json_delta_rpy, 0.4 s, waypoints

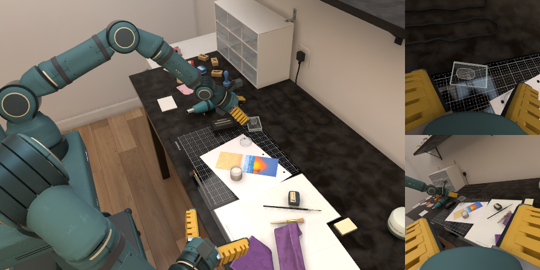R 435 -427 1015, 80 60 -7, 58 -79 -19, 87. L 782 96 834, 70 -28 -65, -36 -93 0, 87. Camera 296 -803 1631, 24 71 -66, 92 -39 -9

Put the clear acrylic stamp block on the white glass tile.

{"right": {"position": {"x": -0.2, "y": -0.1, "z": -0.2}}, "left": {"position": {"x": 28.5, "y": -9.7, "z": -48.5}, "rotation": {"roll": 0.1, "pitch": -0.4, "yaw": -1.4}}}
